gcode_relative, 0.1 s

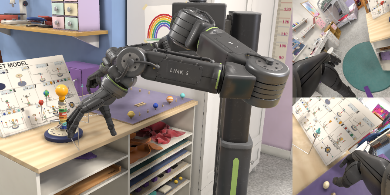R 513 -311 101, 1 4 -100, 98 -18 1, 20, tips 13 17 105, 13 62 105, 5 36 62, -8 34 56, -18 33 50. L 287 470 217, 0 0 -100, -99 -17 0, 81, tips 13 10 103, 18 -89 104, 3 -90 105, -11 -90 102, -24 -88 86. Base. Camera 57 1223 525, 13 -95 -27, -99 -14 2

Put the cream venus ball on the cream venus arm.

T1 G91 G1 X-3.7 Y-3.4 Z-8.1 A-0.4 B-0.1 C-0.1 S19.8
